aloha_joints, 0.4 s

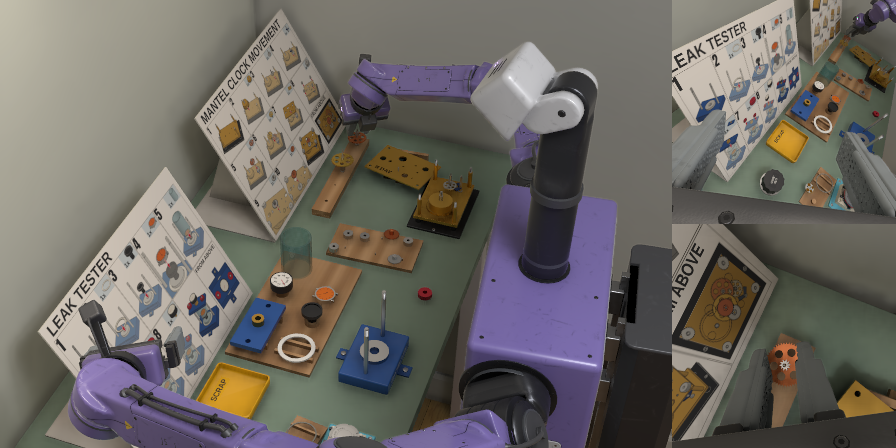R joints 74 85 89 71 50 65 42, 477 -733 64, 24 -44 -86, -88 -47 0, 23. L joints 146 50 29 91 22 -66 124, 563 193 343, 19 -85 -50, -94 -31 16, 94. Torso joints 786. Base. Camera 51 1129 1461, 19 -73 -66, -97 -24 0
[2.540, 0.869, 0.505, 1.597, 0.390, -1.148, 2.171, 1.00, 1.297, 1.482, 1.552, 1.240, 0.869, 1.133, 0.730, 0.25, 0.786, 0.000, 0.000, 0.000]

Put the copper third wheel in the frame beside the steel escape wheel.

[2.539, 0.869, 0.506, 1.596, 0.391, -1.148, 2.171, 1.00, 1.281, 1.469, 1.538, 1.225, 0.882, 1.097, 0.753, 0.25, 0.786, 0.000, 0.000, 0.000]
